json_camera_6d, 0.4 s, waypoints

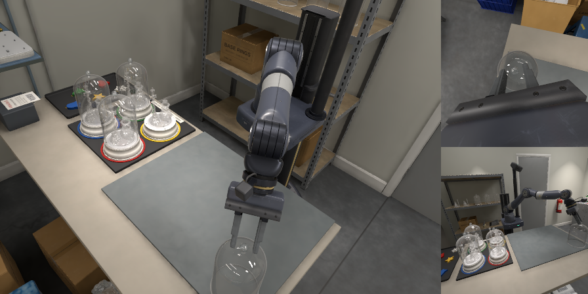R 51 201 638, -19 96 19, -97 -21 12, 36. Base. Camera 763, 8 -75 -65
{"arm": {"position": [0.051, 0.201, 0.638], "rotation": [-0.154, 0.158, -0.975, -0.970, -0.212, 0.119], "gripper": 0.036}, "base": [0.000, 0.000, 0.000]}

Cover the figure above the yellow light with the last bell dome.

{"arm": {"position": [0.051, 0.201, 0.638], "rotation": [-0.146, 0.158, -0.977, -0.972, -0.207, 0.112], "gripper": 0.000}, "base": [0.000, 0.000, 0.000]}
